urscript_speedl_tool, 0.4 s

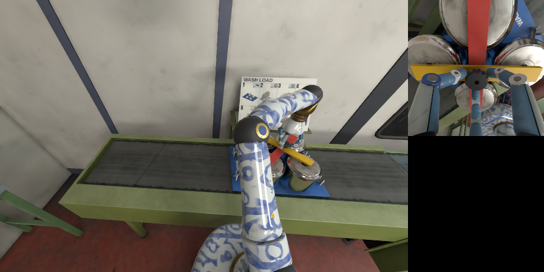R 386 507 497, 0 100 1, 21 0 -98, 42, tips 0 -28 145, 26 16 146, -25 14 146. Base. Camera 705, 0 68 74, 100 0 0

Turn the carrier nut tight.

speedl(in_tool([0.001, 0.000, 0.000, 0.00, -0.01, -1.79]), a=5)
rq_move(178)
set_thumb([0.000, 0.000, 0.000])
set_index([0.002, 0.001, -0.002])
set_middle([0.000, 0.000, 0.000])
set_base([0.000, 0.000, 0.000])
